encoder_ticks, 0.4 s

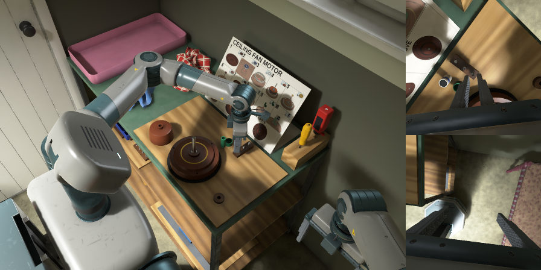R joints -30 125 36 127 -65 73 -127, 448 -337 245, 0 0 -100, 0 -100 0, 128. L joints 85 33 -90 98 -95 87 -158, 622 154 62, 0 0 -100, -68 -73 0, 20. Torso joints 662. Base. Camera 28 -390 1075, 40 51 -76, 79 -62 0
1710,3473,2452,3497,1308,2874,604,128,3010,2425,1021,3163,963,3040,253,20,662,0,0,2048

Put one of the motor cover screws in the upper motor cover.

1711,3473,2452,3497,1308,2874,604,128,2995,2423,1015,3158,949,3026,252,20,662,0,0,2048
